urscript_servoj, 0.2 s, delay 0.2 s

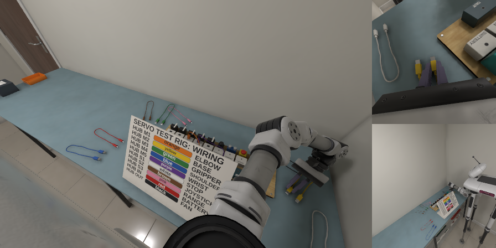R joints 8 94 127 58 44 102 153, 656 -258 16, -62 33 -71, 47 88 1, 13. Torso joints 669. Base. Camera 243 36 643, 63 31 -71, 44 -90 0
servoj([0.1335, 1.6391, 2.2230, 1.0074, 0.7634, 1.7732, 2.6784])
rq_move(225)
set_torso([0.669])
set_base([0.000, 0.000, 0.0000])

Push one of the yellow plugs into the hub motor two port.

servoj([0.1110, 1.6810, 2.2048, 1.0638, 0.7595, 1.7645, 2.6515])
rq_move(255)
set_base([0.000, 0.000, -0.0001])
